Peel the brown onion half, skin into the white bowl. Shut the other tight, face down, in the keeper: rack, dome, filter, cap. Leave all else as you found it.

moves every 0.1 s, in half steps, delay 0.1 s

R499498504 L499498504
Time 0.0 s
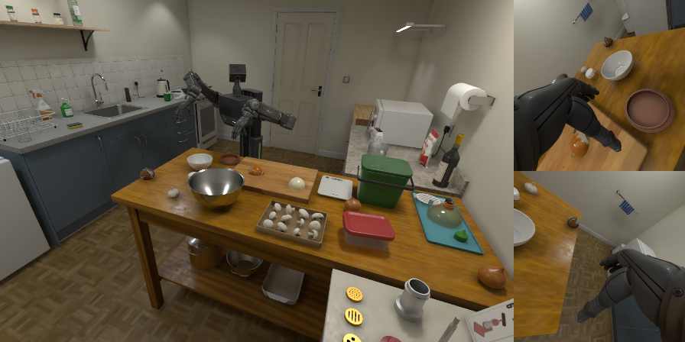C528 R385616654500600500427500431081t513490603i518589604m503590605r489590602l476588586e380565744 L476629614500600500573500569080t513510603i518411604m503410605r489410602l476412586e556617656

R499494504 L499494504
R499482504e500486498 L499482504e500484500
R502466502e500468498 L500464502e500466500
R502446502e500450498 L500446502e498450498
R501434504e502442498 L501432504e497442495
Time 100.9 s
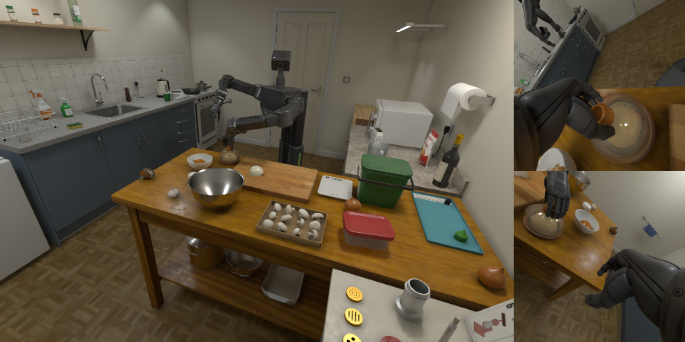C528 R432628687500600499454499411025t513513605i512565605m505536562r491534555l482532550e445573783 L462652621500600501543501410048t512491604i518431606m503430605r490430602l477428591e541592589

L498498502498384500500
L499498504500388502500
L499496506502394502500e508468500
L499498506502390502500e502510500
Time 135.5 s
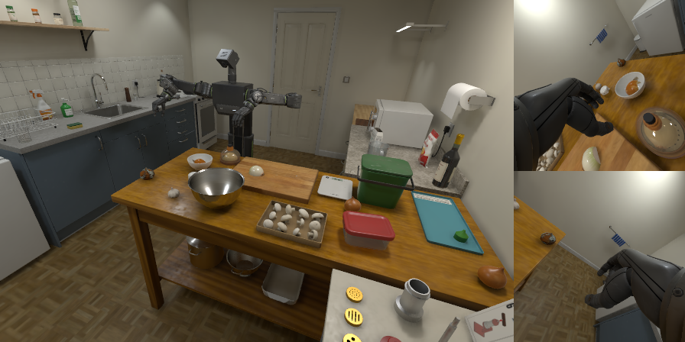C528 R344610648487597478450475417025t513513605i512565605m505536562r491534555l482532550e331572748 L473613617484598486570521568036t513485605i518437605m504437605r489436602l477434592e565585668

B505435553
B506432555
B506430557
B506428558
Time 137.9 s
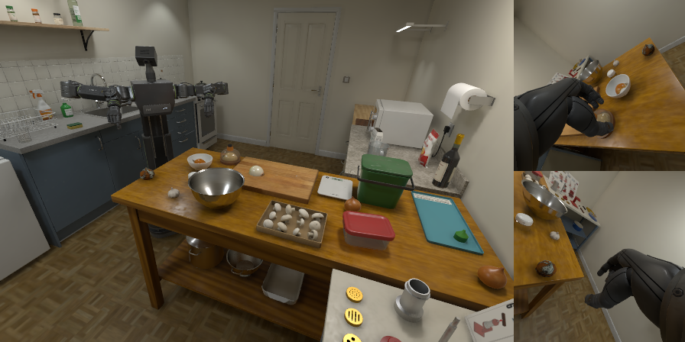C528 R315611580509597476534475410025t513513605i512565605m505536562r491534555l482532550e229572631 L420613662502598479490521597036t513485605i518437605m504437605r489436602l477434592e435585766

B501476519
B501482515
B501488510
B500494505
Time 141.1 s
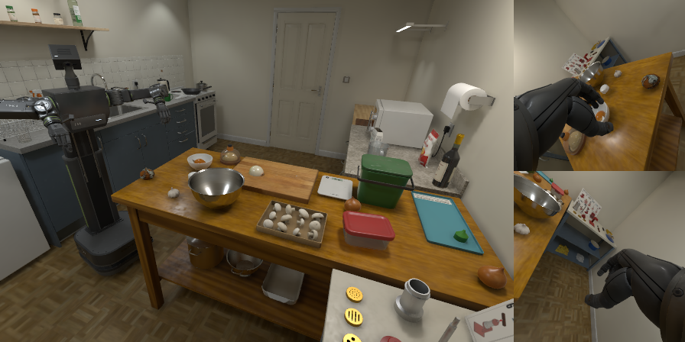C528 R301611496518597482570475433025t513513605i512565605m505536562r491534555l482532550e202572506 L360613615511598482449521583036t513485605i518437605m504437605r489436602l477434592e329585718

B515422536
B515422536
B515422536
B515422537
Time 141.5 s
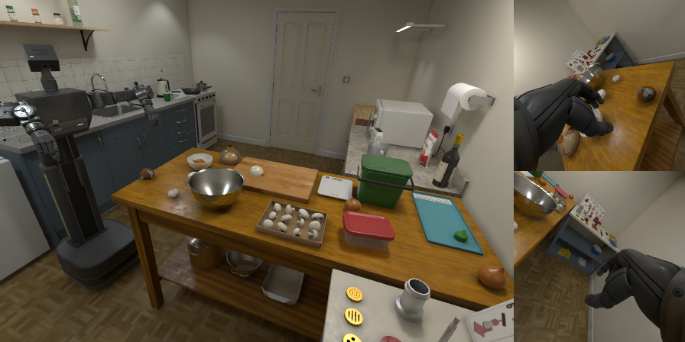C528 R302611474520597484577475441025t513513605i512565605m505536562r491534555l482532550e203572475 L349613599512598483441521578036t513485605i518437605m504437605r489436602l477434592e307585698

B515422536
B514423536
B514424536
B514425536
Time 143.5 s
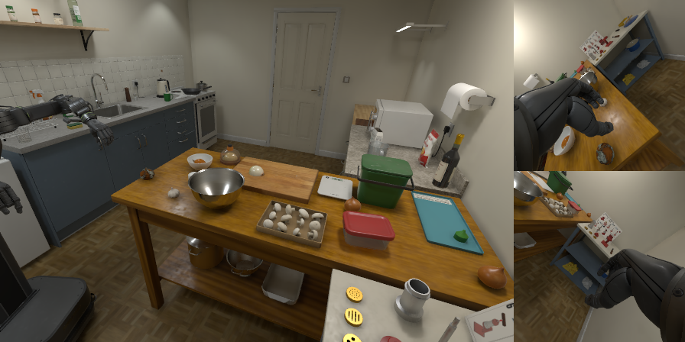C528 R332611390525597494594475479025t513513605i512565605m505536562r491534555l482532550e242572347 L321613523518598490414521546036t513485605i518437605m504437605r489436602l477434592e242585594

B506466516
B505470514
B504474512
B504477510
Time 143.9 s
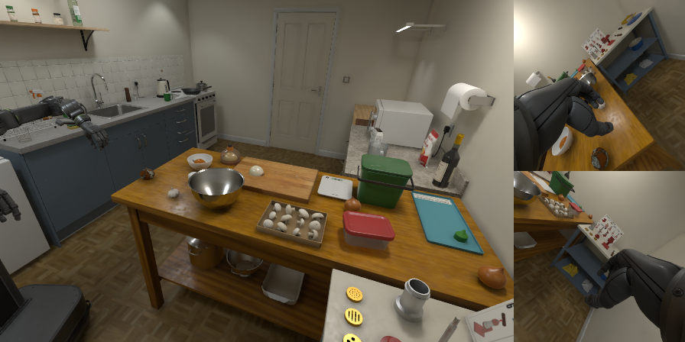C528 R337611382525597496595475483025t513513605i512565605m505536562r491534555l482532550e250572335 L321613515519598491412521542036t513485605i518437605m504437605r489436602l477434592e238585581

B504481509
B503485507
B501489505
B501493503
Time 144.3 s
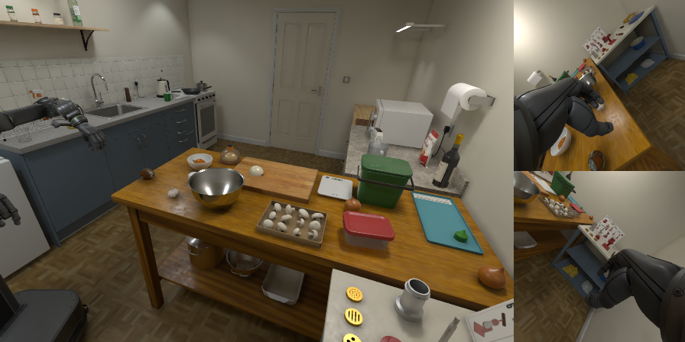C528 R340611378525597496596475485025t513513605i512565605m505536562r491534555l482532550e254572328 L321613510519598491411521540036t513485605i518437605m504437605r489436602l477434592e236585574

hold
hold
hold
B501499501
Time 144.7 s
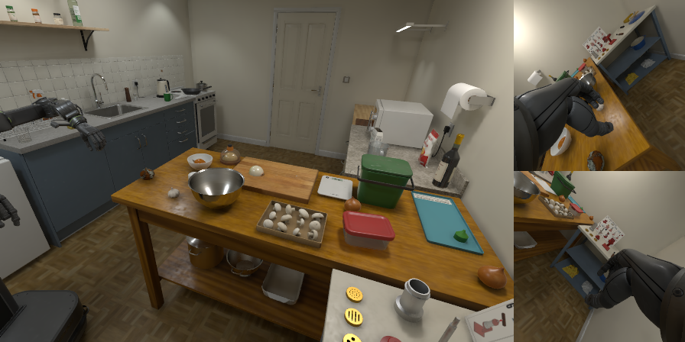C528 R340611378525597496596475486025t513513605i512565605m505536562r491534555l482532550e255572326 L320613510519598491411521539036t513485605i518437605m504437605r489436602l477434592e235585573

B503497502
B505494504
B508491506
B511488509
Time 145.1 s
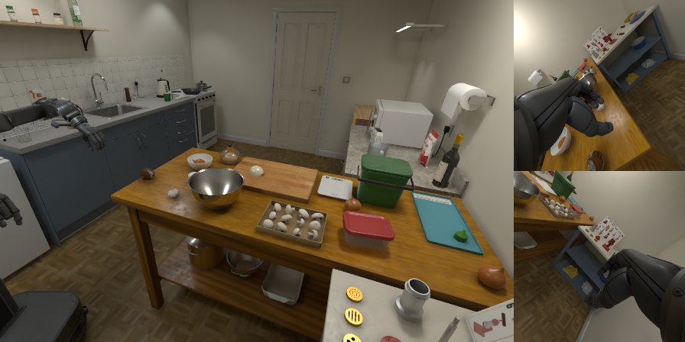C528 R342610378525597496596474486025t513513605i512565605m505536562r491534555l482532550e257572326 L321613509519598491410521539036t513485605i518437605m504437605r489436602l477434592e236585572

B515486512
B517483514
B520480516
B523477518
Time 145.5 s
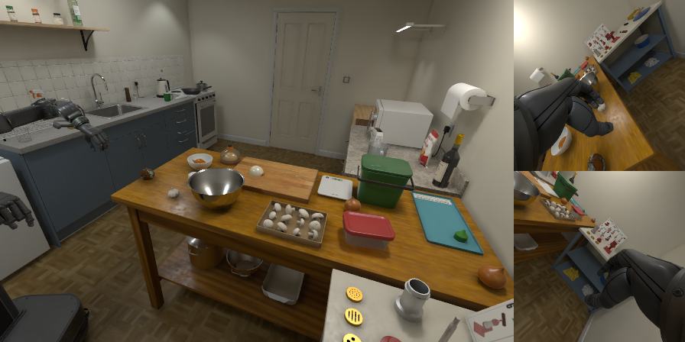C528 R352611376525597497596475490025t513513605i512565605m505536562r491534555l482532550e270572321 L326613507519598492409521535036t513485605i518437605m504437605r489436602l477434592e238585566

B526474520
B528471522
B531469524
B534467527
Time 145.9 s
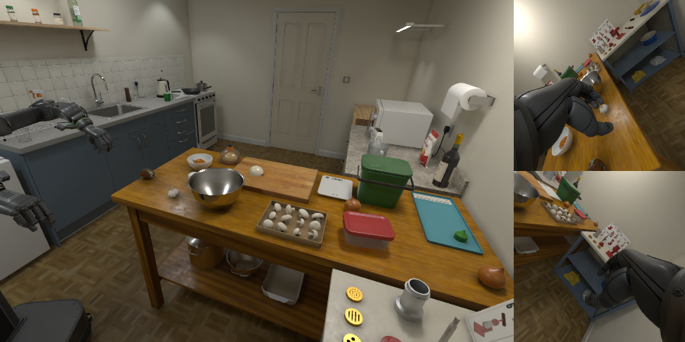C528 R368610375525597499597474496025t513513605i512565605m505536562r491534555l482532550e289572314 L333613504520598493407521529036t513485605i518437605m504437605r489436602l477434592e242585557

B536464529
B538462530
B541460531
B543458533
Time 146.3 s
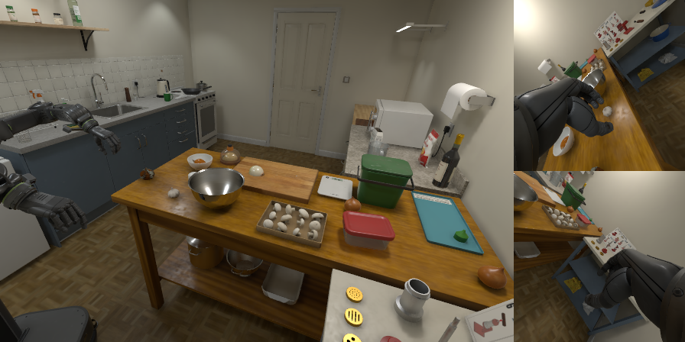C528 R386611374525597501597475503025t513513605i512565605m505536562r491534555l482532550e308572309 L343613500520598495405521522036t513485605i518437605m504437605r489436602l477434592e247585548

B545456535
B547454537
B549453538
B551451539
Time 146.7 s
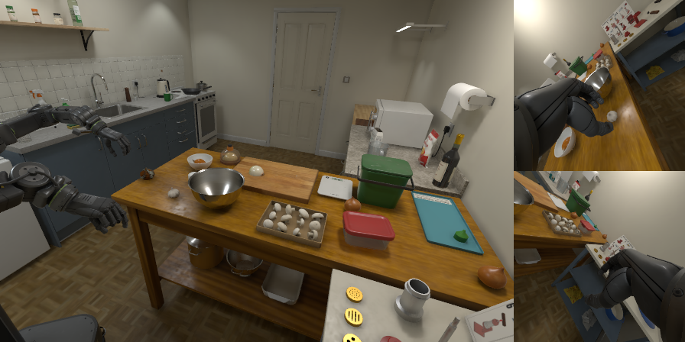C528 R412610376525597503596474513025t513513605i512565605m505536562r491534555l482532550e340572303 L356613497521598497403521513036t513485605i518437605m504437605r489436602l477434592e256585535

B552450540
B553448541
B554448542
B556447543
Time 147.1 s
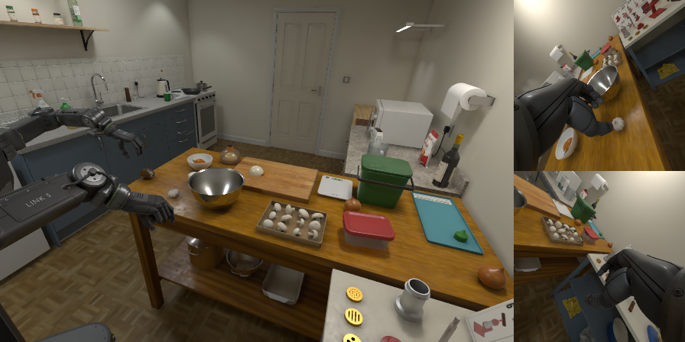C528 R441611381525597506594475524025t513513605i512565605m505536562r491534555l482532550e377572301 L371613495521598499402521501036t513485605i518437605m504437605r489436602l477434592e267585521

B557446544
B557445544
B558444545
B558444545
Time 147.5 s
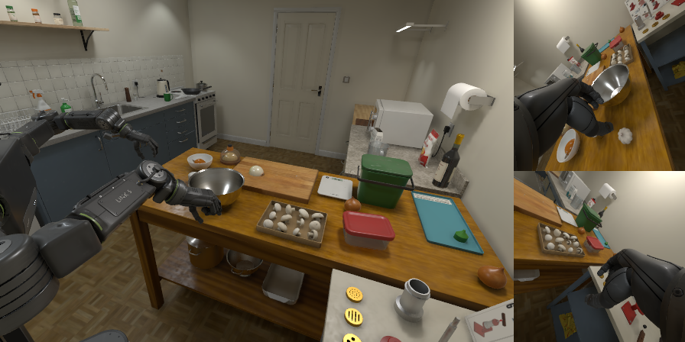C528 R471611390524597509590475535025t513513605i512565605m505536562r491534555l482532550e418572303 L388613494521598502403521489036t513485605i518437605m504437605r489436602l477434592e281585508

B559444545
B558444545
B558444545
B558444545
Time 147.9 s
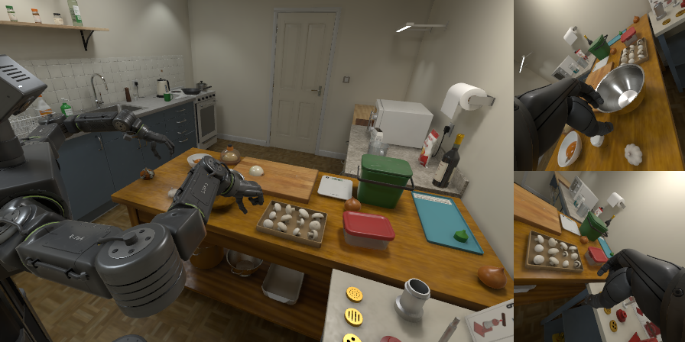C528 R501611403522597512585475547025t513513605i512565605m505536562r491534555l482532550e459572310 L405613496520598505405521477036t513485605i518437605m504437605r489436602l477434592e297585496

B558445544
B557445544
B556446544
B556446543
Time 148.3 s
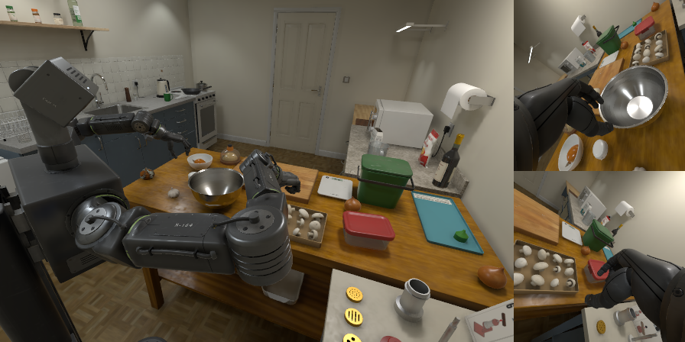C528 R528611420521597515578475557025t513513605i512565605m505536562r491534555l482532550e499572322 L421613500520598507409521465036t513485605i518437605m504437605r489436602l477434592e314585486

B555448542
B553449541
B551450540
B550451539
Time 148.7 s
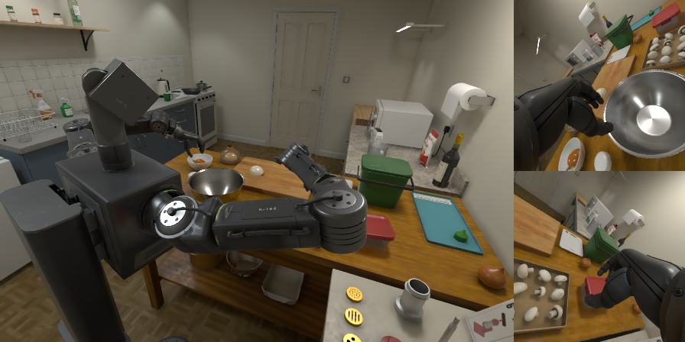C528 R552611439519597517571475566025t513513605i512565605m505536562r491534555l482532550e535572338 L436613505519598509414521454036t513485605i518437605m504437605r489436602l477434592e332585479

B549453538
B547455536
B545456534
B543458533
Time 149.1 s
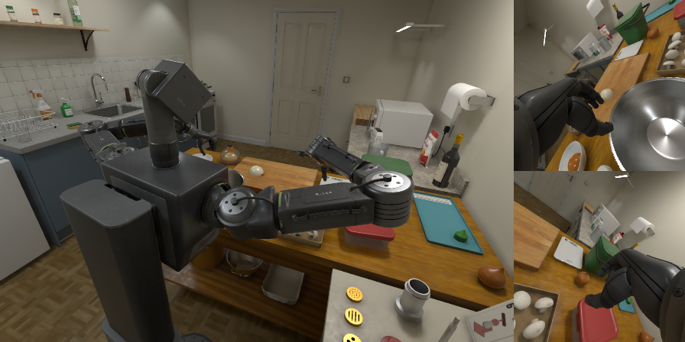C528 R571611458517597519563475573025t513513605i512565605m505536562r491534555l482532550e565572357 L449613512518598511419521445036t513485605i518437605m504437605r489436602l477434592e348585474

B540460532
B538463530
B536465528
B533467526
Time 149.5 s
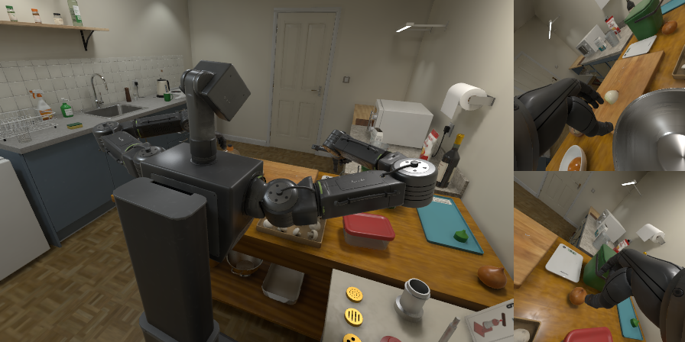C528 R586611476515597521557475578025t513513605i512565605m505536562r491534555l482532550e589572374 L459613518516598513424521438036t513485605i518437605m504437605r489436602l477434592e362585472

B530469524
B528472522
B526475520
B523477518
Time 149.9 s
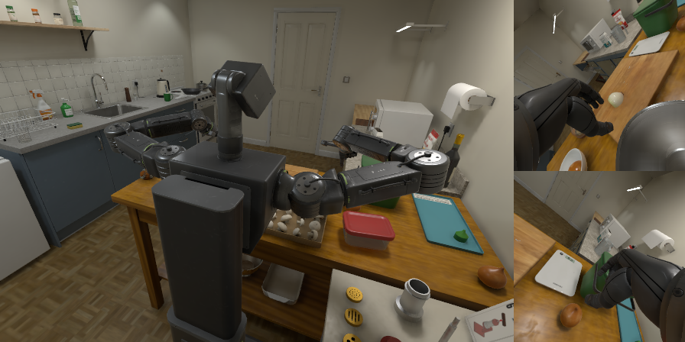C528 R595611490513597522551475582025t513513605i512565605m505536562r491534555l482532550e606572389 L466613523516598514428521433036t513485605i518437605m504437605r489436602l477434592e373585471

B520480516
B517483513
B513486511
B510489509
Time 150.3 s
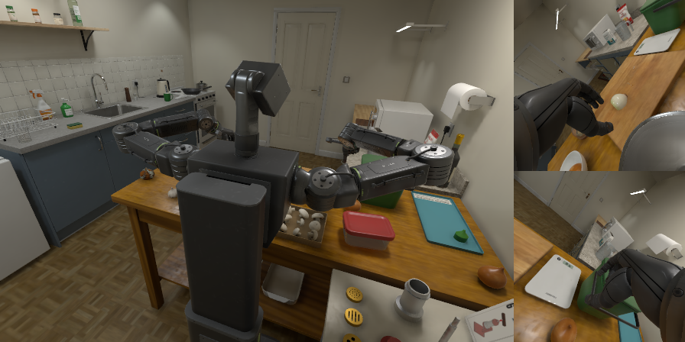C528 R601611499513597522548475584025t513513605i512565605m505536562r491534555l482532550e617572400 L471613527515598515431521430036t513485605i518437605m504437605r489436602l477434592e380585470

B508492507
B505495504
hold
hold
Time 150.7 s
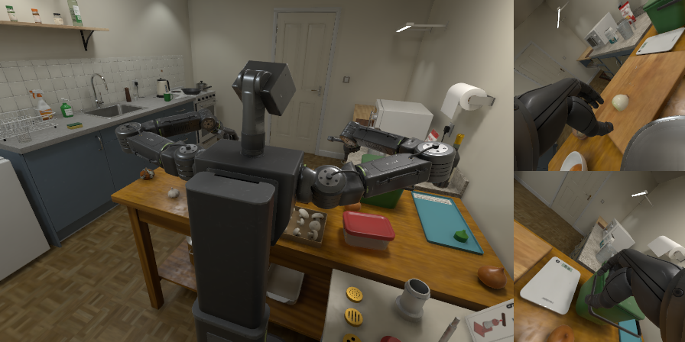C528 R603611503512597522546475585025t513513605i512565605m505536562r491534555l482532550e622572405 L472613529515598515432521429036t513485605i518437605m504437605r489436602l477434592e383585470

hold
hold
hold
hold
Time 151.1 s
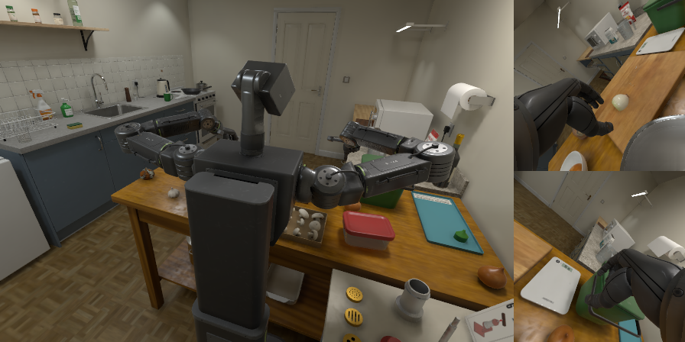C528 R603610503512597522546474585025t513513605i512565605m505536562r491534555l482532550e622572405 L472613529515598515433521429036t513485605i518437605m504437605r489436602l477434592e384585470

Ri500501500
Rt500495500i501507501m499501509r500500503
Rt500486500i503514501m498510527r500501521l501498510
Rt500480499i504520499m498533540r498522543l500508531
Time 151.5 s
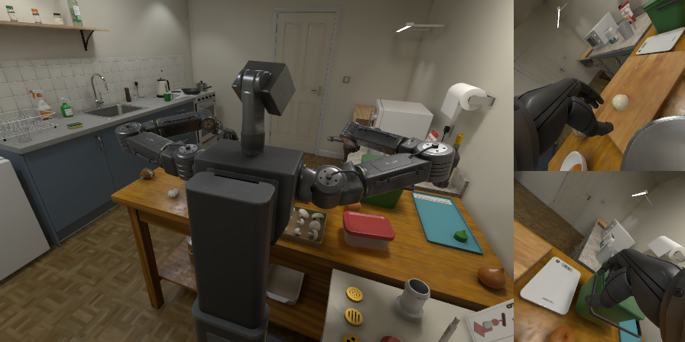C528 R603611503512597522546475585029t512511605i513569606m505536567r491534557l482532551e622572405 L472613529515598515432521429036t513485605i518437605m504437605r489436602l477434592e384585470

Rt500481499i504514499m499550533r498550543l495535540
Ri503510498m500538517r498551526l493553526
Rm500522502r500537505l494547506
Rm500510499r500516498l498526495
